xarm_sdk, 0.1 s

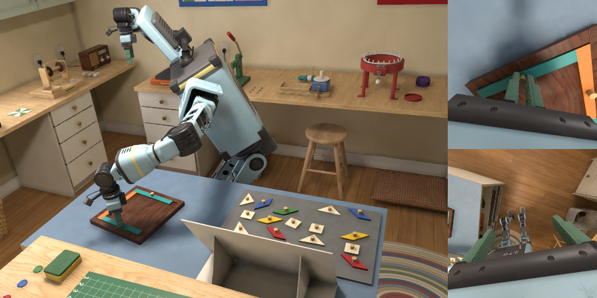R 390 -185 447, 0 0 -100, 0 -100 0, 110. L 441 582 41, -3 1 -100, 21 -98 -2, 13. Base. Camera 110 1813 971, -6 -87 -48, -99 11 -8
right.set_servo_cartesian([390.4, -185.1, 447.3, 180.0, 0.0, 0.0])
right.set_gripper_position(850)
left.set_servo_cartesian([440.8, 581.9, 41.4, -178.8, 1.5, 12.4])
left.set_gripper_position(102)
base.move(0.0, 0.0, 0.0)

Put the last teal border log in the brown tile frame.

right.set_servo_cartesian([390.2, -185.0, 447.5, 180.0, 0.0, 0.0])
left.set_servo_cartesian([440.5, 583.1, 37.4, -180.1, 0.3, 12.4])
left.set_gripper_position(2)
